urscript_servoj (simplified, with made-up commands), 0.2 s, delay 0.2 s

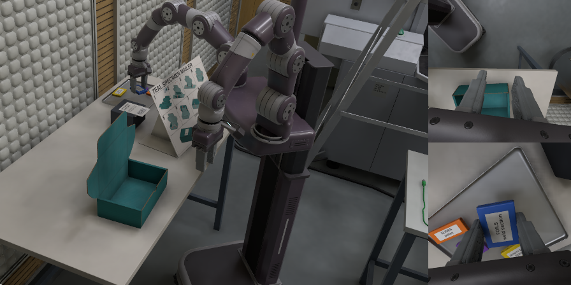R joints 57 61 15 68 -1 35 8, 329 -605 77, 0 -1 -100, 90 43 -1, 49. L joints 24 0 21 118 0 42 -73, 328 306 313, -1 0 -100, 76 65 -1, 40. Torso joints 857. Base. Camera 757 1329 1125, -33 -76 -55, -94 33 11
right: servoj([0.9942, 1.0709, 0.2567, 1.1818, -0.0117, 0.6181, 0.1364])
right: rq_move(121)
left: servoj([0.4189, 0.0017, 0.3583, 2.0530, -0.0046, 0.7398, -1.2775])
left: rq_move(147)
set_torso([0.857])
set_base([0.000, 0.000, 0.0000])

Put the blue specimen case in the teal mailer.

right: servoj([0.9071, 0.6799, 0.2779, 1.4681, -0.0034, 0.7072, 0.1305])
right: rq_move(129)
left: servoj([0.4177, 0.0015, 0.3579, 2.0529, -0.0041, 0.7405, -1.2768])
set_base([0.000, 0.000, 0.0001])
